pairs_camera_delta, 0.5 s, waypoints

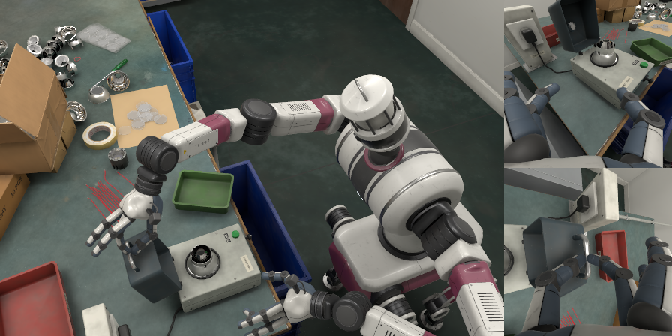R -284 187 1087, -31 93 21, -77 -12 -62, 0, tips 0 -12 144, 23 88 140, 0 6 145, -23 88 140. L 16 304 1127, -86 -2 51, 41 -62 67, 90, tips 0 55 145, 23 -102 129, 0 -53 147, -23 -102 129. Camera 1975, 0 -65 -76

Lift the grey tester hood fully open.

R: position x=+10 y=-24 z=-2 rotation rx=+0.0 ry=+0.8 rz=+0.5 grip=+9 thumb thumb_x=+0 thumb_y=-6 thumb_z=+0 index index_x=+0 index_y=+0 index_z=+0 middle middle_x=+0 middle_y=+5 middle_z=+0 ring ring_x=+0 ring_y=+0 ring_z=+0 | L: position x=-8 y=-5 z=+6 rotation rx=+0.0 ry=-0.7 rz=+0.0 grip=+1 thumb thumb_x=+0 thumb_y=+0 thumb_z=+0 index index_x=+0 index_y=+0 index_z=+1 middle middle_x=+0 middle_y=+0 middle_z=+0 ring ring_x=+0 ring_y=+0 ring_z=+1
